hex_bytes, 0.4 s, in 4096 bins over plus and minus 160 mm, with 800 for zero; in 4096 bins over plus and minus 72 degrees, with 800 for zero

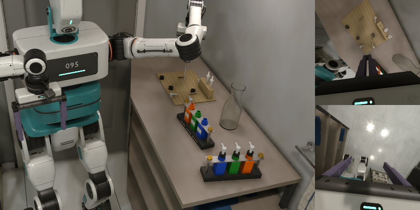R -297 831 956, 0 100 0, -87 0 -49, 128. L 225 847 1560, 1 100 0, 99 -1 -14, 8. Base. Camera 1088, 6 58 81, 100 -10 0

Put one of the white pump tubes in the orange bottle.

8008008008008008000003858707488068027E3F08800800800
